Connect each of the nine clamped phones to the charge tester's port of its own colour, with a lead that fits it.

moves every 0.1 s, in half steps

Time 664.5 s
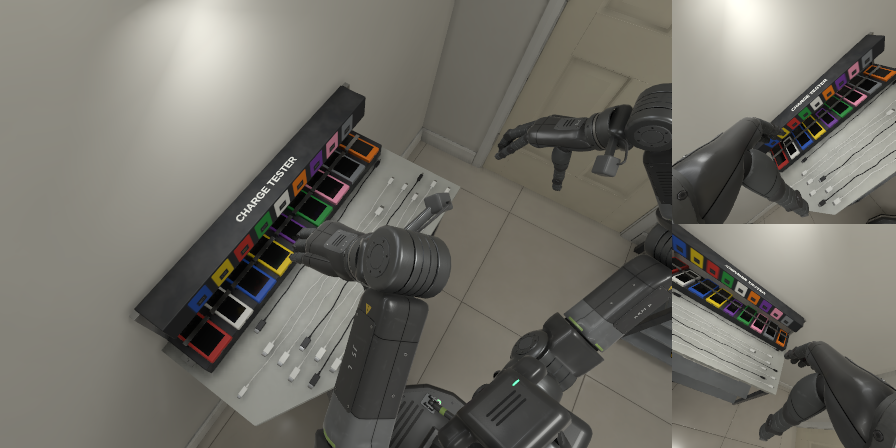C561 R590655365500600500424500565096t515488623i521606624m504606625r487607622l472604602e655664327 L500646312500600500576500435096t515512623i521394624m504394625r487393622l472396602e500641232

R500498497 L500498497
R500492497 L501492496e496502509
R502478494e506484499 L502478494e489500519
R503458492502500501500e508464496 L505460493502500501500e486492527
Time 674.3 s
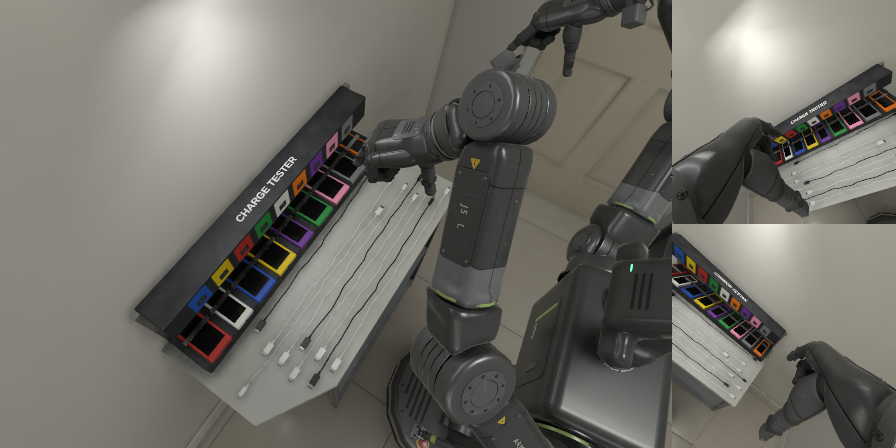C561 R595633411500600500411500545072t515488623i515605624m506544575r490540566l478539560e670638389 L520623339500600500589500455072t515512623i515395624m506457574r490460566l479461559e536628270

R493514499t500505502i500490502 L491516491496500502500t500495502i500510502e487504488
R485532501t500510501i500484500 L484536486495500503500t500490501i500516500e473508473
R475558504500502500500t500511501i500484497 L470562477491502505500t500489501i500516497e457512455
R469574505t500511500i500488491 L461582472488502506500t500489500i500512491e456510439
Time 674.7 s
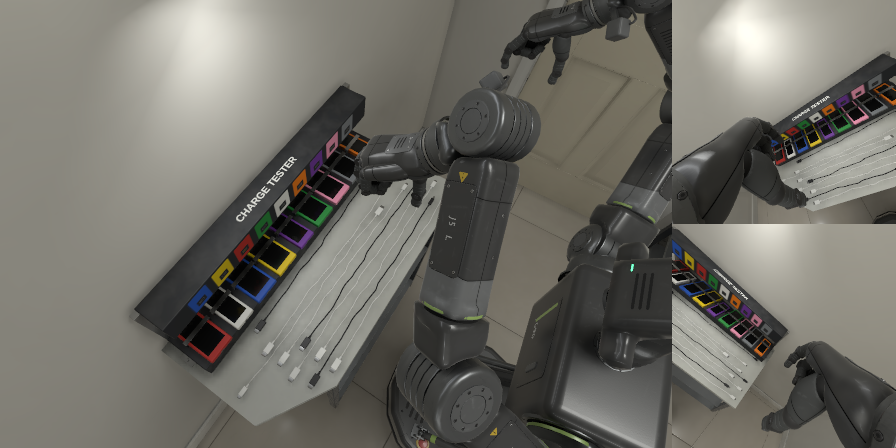C561 R592640412500600500411500546053t515498624i515588623m506544575r490540566l478539560e671641391 L517631336498600496589500454053t515502624i515412623m506457574r490460566l479461559e531629265

R463588507500502500500t500510496i501489484 L454596467485502510500t500490496i501511484e460506430
R461596506500502500500t500511489i501489486 L453604465484502508500t500489489i501511486e463510436
R460602509t500513483i501490491 L452608464484502508500t500487483i501510491e458524447
R461602506500502500500t500510486i501490498 L453606465484502508500t500490486i501510498e455536460
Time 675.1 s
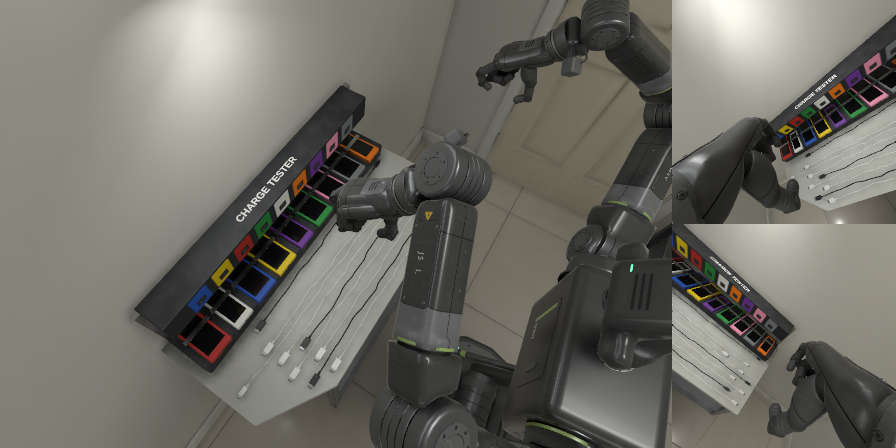C561 R585658414500600500412500547030t516513612i516574608m506544575r490540566l478539560e671651397 L508651329492599485588501453031t516487612i516426608m506457574r490460566l479461559e523632253

R460602509500504500500t501511492i501489500 L453606465482504509500t501489492i501510500e456542466
R459602507t501510497i501489500 L453606465482504509500t501490497i500505500e460542471
R459600507t502510499i501495500 L454606463484502508500t501490499i500504500e463542472
R461600506500502500500t501509499i500496500 L455604464485502510500t500499499i501503499e467542474
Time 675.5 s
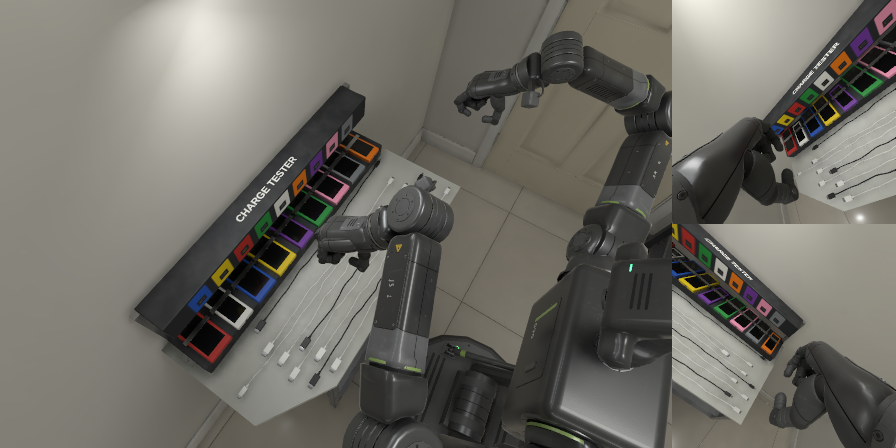C561 R577678416500600499413500548013t517525607i518564608m506543574r490540566l478539560e670661402 L499671323485596475587501451015t517475607i517433608m506457574r490460566l479461559e515640247

R462600508i500498500 L455604464485502510500t500493497i502511495m500500497r500500498l500500498e469542475
R462600508500504500500i500499500 L455606464483502511500t500502500i500501500m500499500r499500500l500500501e472542480
R462600508t500502498i502492496m500500498r500500498l501500499 L454606463483502511500t501498500m500500501l500500501e473544482
R461600506t500498500i500499500m501500500r500500499l501500500 L455606464485502510500t501499500i500499501m500500501r500500501l500500501e476544488
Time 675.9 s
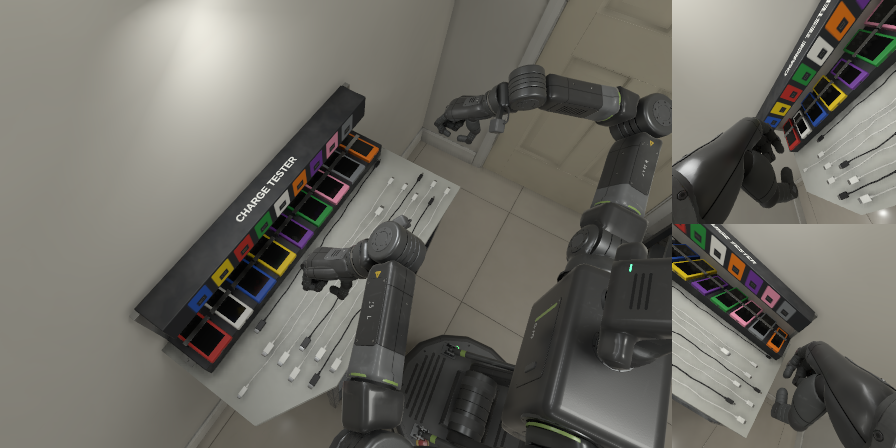C561 R570698418500600499414501550006t517530605i519559606m506543573r490540566l479539559e667669406 L490692316478591465586501450013t517474606i518436607m506456574r490460566l478461560e510648242

R461600506503502501500t500502500i500499500m500500501 L455606464484502508500t501489496i502510495m500500498r500500498l500500498e478544487
R461600506501504502500t501510497i501493497m500500499r500500499l500500499 L455606464484502508500t500499500i500499500m500500501r501500500l501500500e479544490
R462600508t500501501i500501501m499500500r500500501l500500501 L454606463482504509500i499495502m500500501e481544494
R462598508t500500501l500500501 L455606464485504510500r500500501
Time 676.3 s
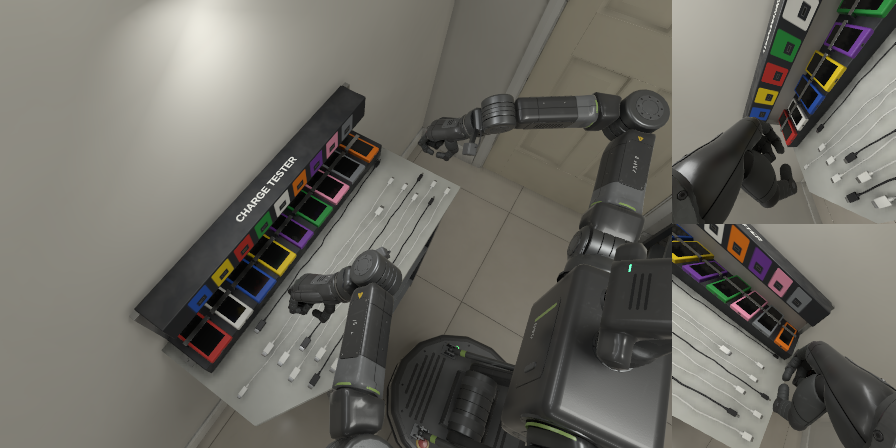C561 R562717420500600499414501552001t518535605i519557606m506543573r490540566l479539559e663668408 L481712309473585455586500448010t517471605i518436607m506457574r491460566l479461559e505656240

R462598508501502502500m500500501r500500501l500500501 L455606464485502510500i499497501
R460600509503504501500 L455608464485502510500t500500501
R460600509 L454606463483502511500e486550507
R460598509 L454606463483502511500
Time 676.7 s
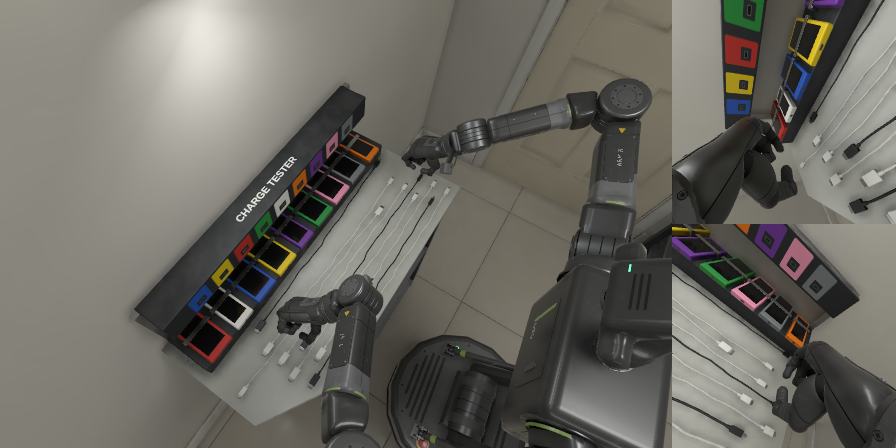C561 R555737421500600500415500553005t517532606i518561608m506543574r490540566l479539560e652663410 L472732302467578447585500447011t517472607i517435608m506457574r490460566l479461560e502666240

R463590507501502502500 L458598465485502510500
R468578507501504502500 L462590470488504508500
R477560503 L472570476490502507500e495536507
R483540502 L481550480494502505500e498520510
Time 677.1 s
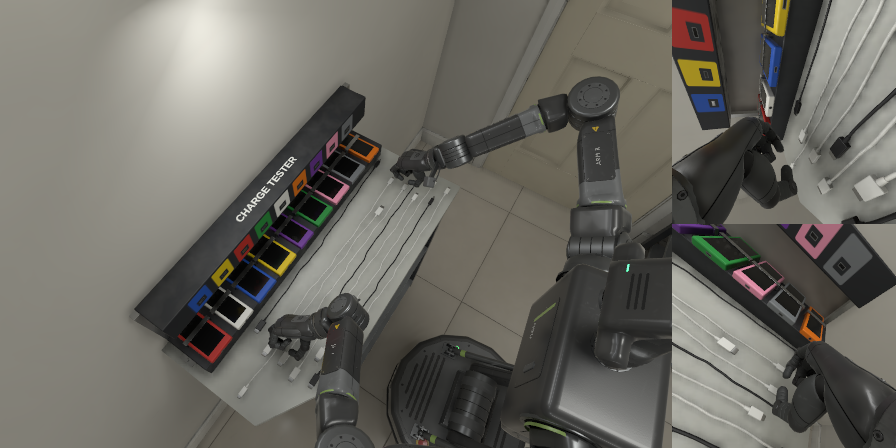C561 R549752423500600500416500554005t517532606i518561608m506543574r490540566l479539560e639663412 L465748297462572441584500446011t517471607i517435608m506457574r490460566l479461560e501676241

R491520500 L490524489e500508509
L497508495498500501500e500504504
L501500497e499506498
R502496499500500500500 L501498497e500500500
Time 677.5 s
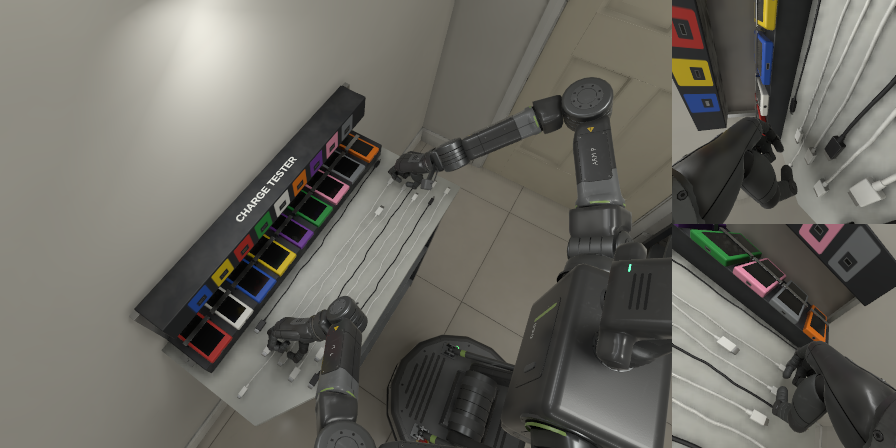C561 R548753423500600500416500554005t517532606i518561608m506543574r490540566l479539560e637664413 L464750297462571440584500446011t517471607i517435608m506457574r490460566l479461560e501677242

Le500500500
hold
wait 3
R503494496 L503496496
L502496495
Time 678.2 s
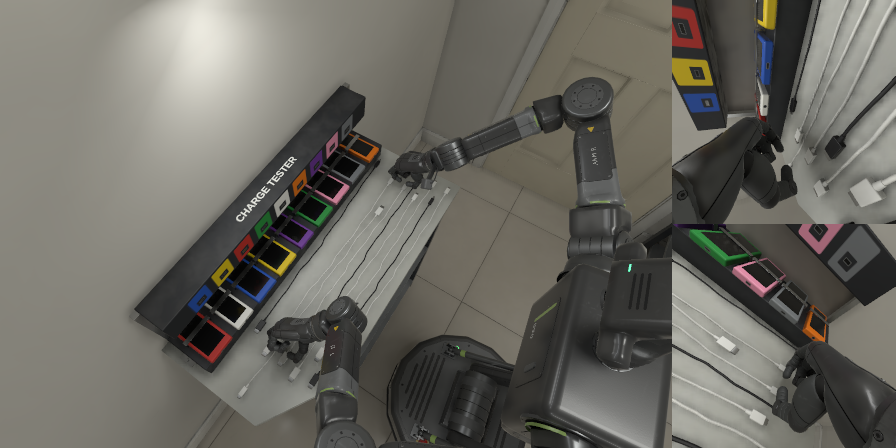C561 R549753423500600500416500554005t517532606i518561608m506543574r490540566l479539560e637664413 L464750296462571440584500446011t517471607i517435608m506457574r490460566l479461560e500677242

hold
hold
hold
hold
R500498496e509520504
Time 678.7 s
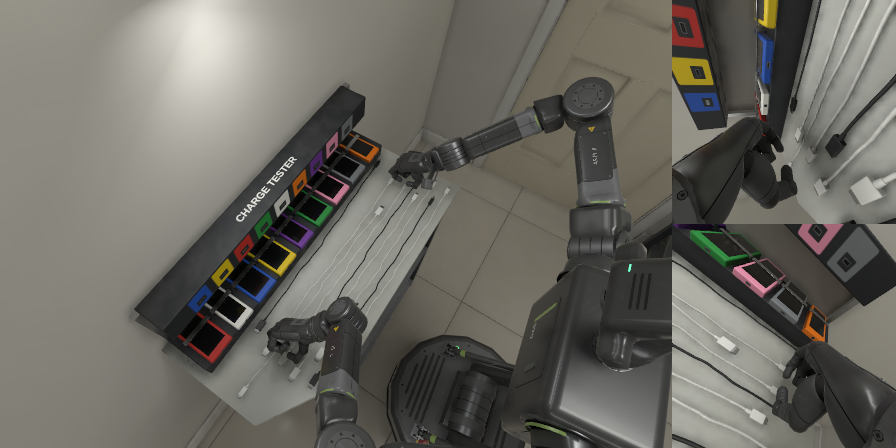C561 R549753423500600500416500554005t517532606i518561608m506543574r490540566l479539560e637664413 L464750296462571440584500446011t517471607i517435608m506457574r490460566l479461560e500677242

Re520538508
Re530550510
Re522546507
Re523544506
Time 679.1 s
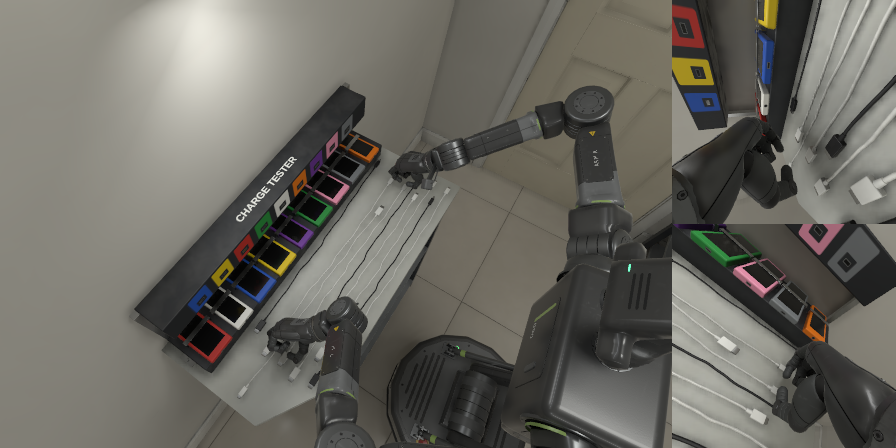C561 R549753423500600500416500554005t517532606i518561608m506543574r490540566l479539560e641672414 L464750296462571440584500446011t517471607i517435608m506457574r490460566l479461560e500677242

Re518538504 L501498497
Re513540504
hold
R502496499e508520503
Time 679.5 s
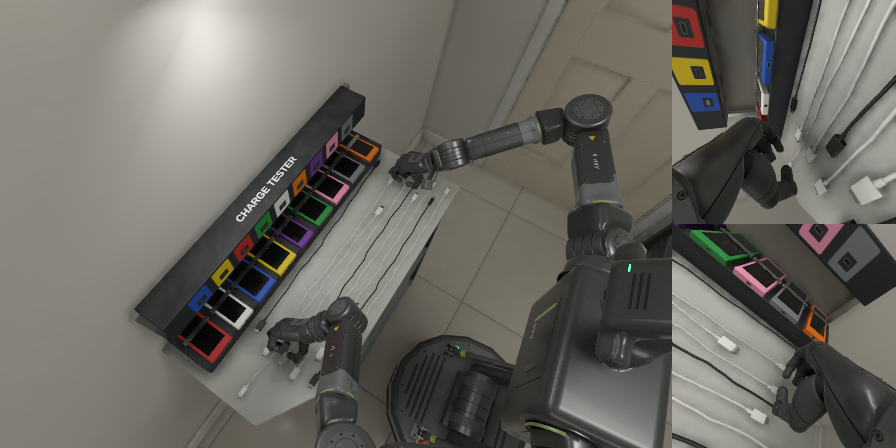C561 R549753423500600500416500554005t517532606i518561608m506543574r490540566l479539560e644679415 L464750296462571440584500446011t517471607i517435608m506457574r490460566l479461560e500677242

hold
hold
hold
hold
Le497520490
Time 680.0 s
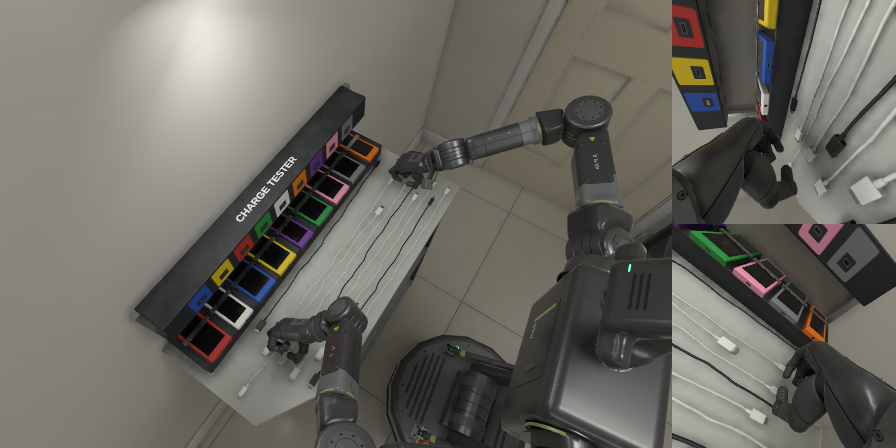C561 R549753423500600500416500554005t517532606i518561608m506543574r490540566l479539560e645680415 L464750296462571440584500446011t517471607i517435608m506457574r490460566l479461560e500677242

Le495548480
Le494568471
Le497574472
Le501574475
